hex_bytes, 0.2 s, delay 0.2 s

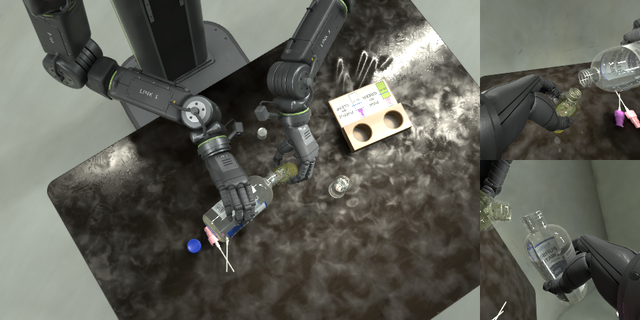R -3 1099 172, 6 59 -80, 52 -70 -48, 54, tips 15 6 105, 17 72 105, 3 74 105, -11 74 102, -24 70 92. L 96 1157 262, -36 82 -44, -73 5 69, 31, tips 12 -15 104, 20 -59 105, 6 -58 106, -9 -36 47, -18 -35 43. Base. Camera 1287, 0 97 24, 100 0 0

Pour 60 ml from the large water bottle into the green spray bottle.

82A7E886A89C9518F081E80080080080080080080080080080080080080080080087684C8617DC89D810CDA800800800800800800800800800800800800800800800800800800
